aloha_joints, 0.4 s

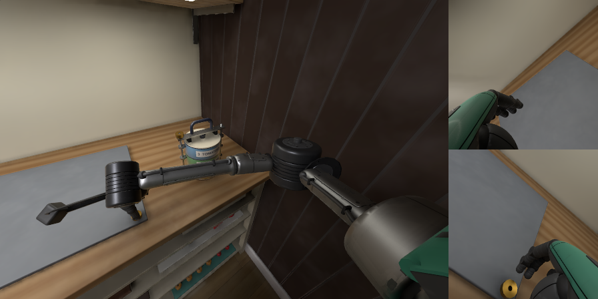R joints 85 17 -87 106 41 -83 77, 471 86 56, 0 0 -100, 97 22 0, 37, tips 15 21 124, 24 73 125, 6 73 125, -10 41 66, -22 39 60. L joints 100 84 -53 124 84 -97 46, 418 331 313, 0 0 -100, -98 -17 0, 96, tips 15 12 123, 21 -106 124, 4 -106 125, -13 -107 122, -28 -104 102. Torso joints 225. Base. Camera 150 -33 460, 74 -32 -59, -36 -93 5
[1.749, 1.473, -0.933, 2.170, 1.459, -1.697, 0.808, 1.00, 0.015, 0.012, 0.123, 0.021, -0.106, 0.124, 0.004, -0.106, 0.125, -0.013, -0.107, 0.122, -0.028, -0.104, 0.102, 1.477, 0.300, -1.522, 1.848, 0.712, -1.446, 1.341, 0.39, 0.015, 0.021, 0.124, 0.024, 0.073, 0.125, 0.006, 0.073, 0.125, -0.010, 0.041, 0.066, -0.022, 0.039, 0.060, 0.225, 0.000, 0.000, 0.000]

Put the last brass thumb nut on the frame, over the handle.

[1.749, 1.473, -0.933, 2.170, 1.459, -1.696, 0.808, 1.00, 0.015, 0.012, 0.123, 0.021, -0.106, 0.124, 0.004, -0.106, 0.125, -0.013, -0.107, 0.122, -0.028, -0.104, 0.102, 1.459, 0.292, -1.535, 1.829, 0.690, -1.428, 1.345, 0.39, 0.015, 0.021, 0.124, 0.024, 0.072, 0.125, 0.007, 0.072, 0.125, -0.010, 0.041, 0.065, -0.022, 0.039, 0.060, 0.225, 0.000, 0.000, 0.000]
